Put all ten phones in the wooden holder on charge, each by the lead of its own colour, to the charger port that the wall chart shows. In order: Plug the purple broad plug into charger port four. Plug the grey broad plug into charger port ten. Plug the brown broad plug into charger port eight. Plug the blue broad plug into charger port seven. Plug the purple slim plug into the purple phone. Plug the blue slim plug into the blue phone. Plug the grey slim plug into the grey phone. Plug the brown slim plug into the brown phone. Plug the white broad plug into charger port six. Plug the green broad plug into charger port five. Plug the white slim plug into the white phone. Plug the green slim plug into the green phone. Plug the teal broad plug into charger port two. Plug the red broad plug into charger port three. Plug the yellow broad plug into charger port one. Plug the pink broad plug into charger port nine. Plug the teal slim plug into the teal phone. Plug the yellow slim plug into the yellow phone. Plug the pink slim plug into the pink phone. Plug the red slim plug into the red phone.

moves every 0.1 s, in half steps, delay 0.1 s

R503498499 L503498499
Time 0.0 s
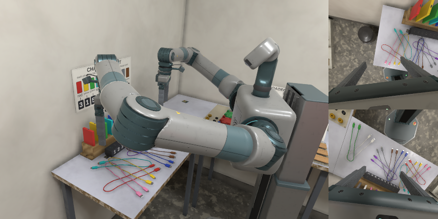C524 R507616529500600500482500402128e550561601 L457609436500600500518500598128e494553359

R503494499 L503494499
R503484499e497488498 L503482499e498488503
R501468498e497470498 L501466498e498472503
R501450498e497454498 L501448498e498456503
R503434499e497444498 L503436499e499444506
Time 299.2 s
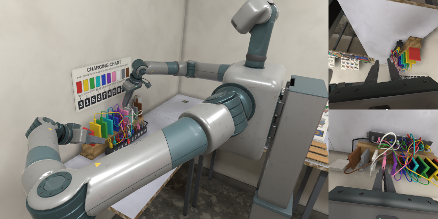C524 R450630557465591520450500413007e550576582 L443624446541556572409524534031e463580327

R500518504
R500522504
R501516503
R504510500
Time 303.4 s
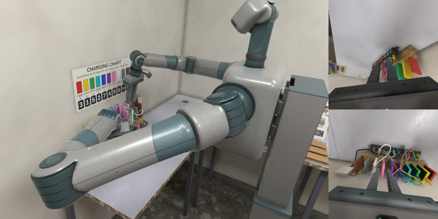C524 R460623552481597512450500413026e547570581 L458644479498576564403514481021e452585349

R638486450 L554558628499436521500
R629492456 L550556623502438520500
R595496471 L539546598504450516500
R560498482 L526536569503464514500e539578621
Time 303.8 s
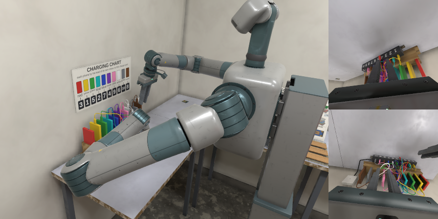C524 R481620544480597512450500413026e560570588 L467654501468575558415504448021e454612385

R535498488 L515532549503474511500e530550586
R522498490 L514532543504480509500e498490585
R517498491 L506540541503484507500e473440587
L494550541e458400589
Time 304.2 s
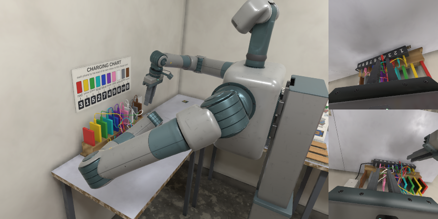C524 R486620543481598511450500413026e562570589 L469659508458573555421501439021e457617395

L485554533501494503500e463400578
L481548524e474420559
L483534513e485448537
L491518507e492470521
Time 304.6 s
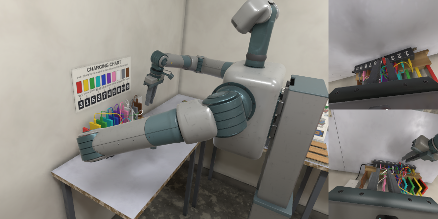C524 R487620543481598511450500414026e562570589 L467667514455571554424500436021e451603408

hold
hold
hold
hold
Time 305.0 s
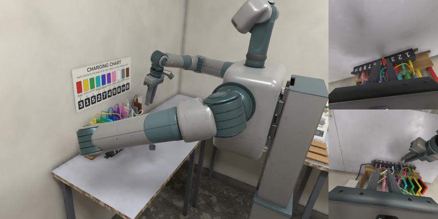C524 R487620543481598511450500413026e562570589 L466669514455572553424500436021e450599411

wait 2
R499498497 L500500496
R499498495
hold
L499498497
R501498498
hold
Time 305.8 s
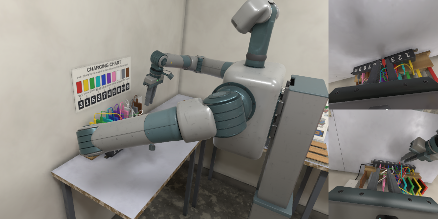C524 R486620542481598511450500413026e562570589 L466669514455572553423500436021e450599410

hold
R501498498500500500526 L497504501e499494509
L494510506e499490513
L489520514e499486521
L486526520e501486526
